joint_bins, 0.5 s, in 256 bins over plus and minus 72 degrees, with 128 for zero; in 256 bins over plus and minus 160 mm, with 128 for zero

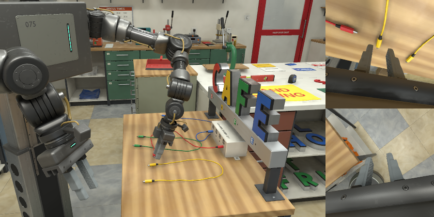R joints 86 45 -91 113 -72 -23 140, 558 -258 253, 39 11 -91, 26 -97 0, 28. L joints 74 32 -112 92 -55 5 13, 434 203 57, -23 -24 -94, 71 -71 0, 28. Torso joints 915. Base. Camera 950 -560 637, -50 78 -38, 84 54 0

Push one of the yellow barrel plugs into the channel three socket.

128 128 128 128 128 128 128 66 120 124 127 122 133 123 126 65 128 128 128 128
